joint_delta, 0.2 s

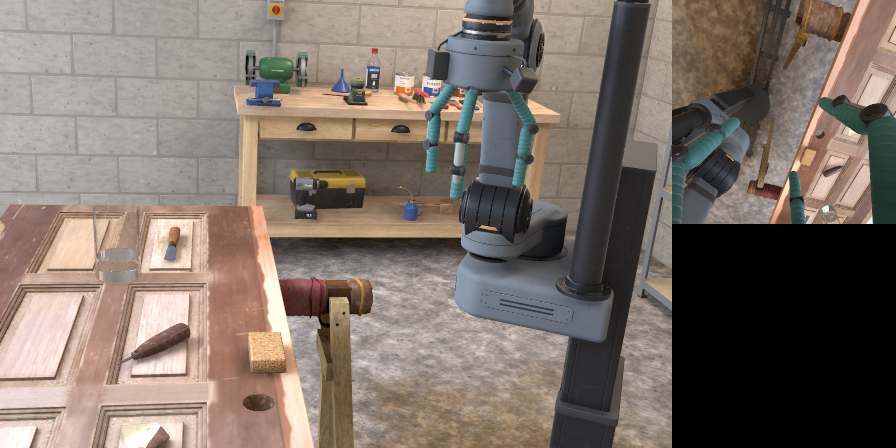R joints -74 -15 6 61 -62 150 28, 106 413 1332, 0 0 -100, 0 100 0, 128. Torso joints 842. Base. Camera -95 1463 1625, 33 -89 -32, -93 -37 6

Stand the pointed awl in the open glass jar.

R501501501499502499500500 B522463547
